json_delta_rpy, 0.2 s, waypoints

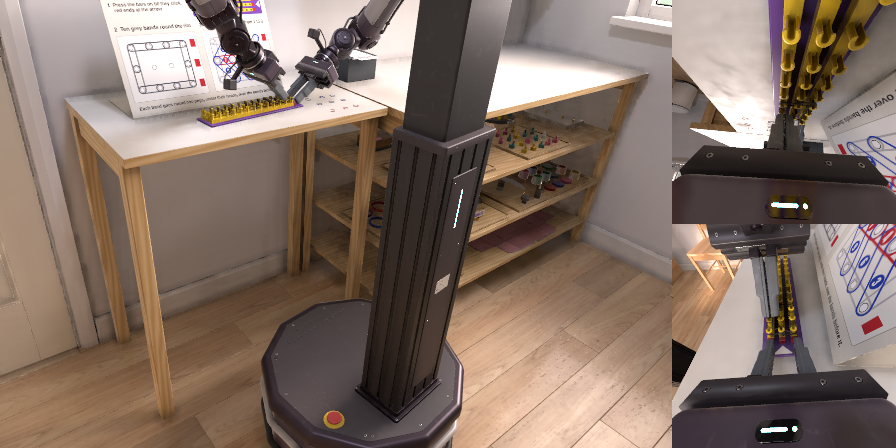R 431 -121 820, 0 82 -57, 100 0 1, 27. L 415 -64 840, 0 -67 -74, 100 0 0, 1. Base. Camera -565 760 1216, 58 -63 -51, -71 -70 7

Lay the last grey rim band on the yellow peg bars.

{"right": {"position": {"x": -3.7, "y": -1.1, "z": -11.7}, "rotation": {"roll": -1.8, "pitch": 0.4, "yaw": -0.1}}, "left": {"position": {"x": -7.4, "y": 0.7, "z": -1.6}, "rotation": {"roll": 0.3, "pitch": 0.2, "yaw": 0.0}, "grip": 0.05}, "base": {"forward": 0.1, "left": 0.0, "turn_left": 0.0}}
